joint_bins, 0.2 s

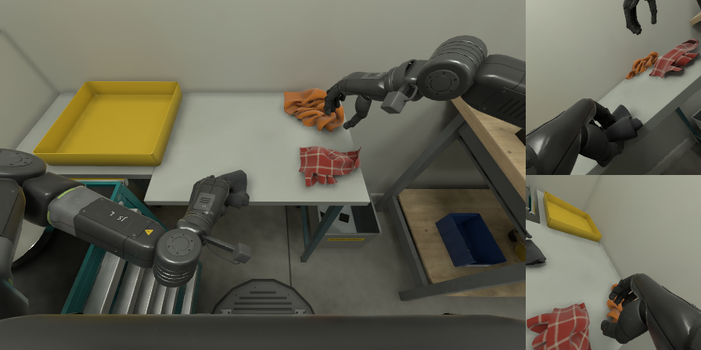R joints 92 62 -89 113 82 -45 12, 486 -182 162, 13 11 -99, 73 66 17, 39, tips 15 20 124, 21 74 125, 4 73 125, -12 74 122, -27 76 109. L joints 70 39 -120 142 -18 -95 105, 341 91 27, 46 -8 -88, -87 16 -47, 17, tips 15 -29 125, 21 -63 126, 4 -60 126, -12 -54 122, -28 -90 109. Torso joints 328. Base. Head 0 55. Camera 72 -1 528, 56 0 -83, 0 -100 0

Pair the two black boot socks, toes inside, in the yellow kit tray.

128 128 128 128 128 128 128 103 128 128 128 128 128 128 128 128 128 128 128 128 128 128 128 128 128 128 128 128 128 128 0 128 125 128 128 132 128 128 130 128 128 131 128 128 128 128 128 128 128 128 128 128
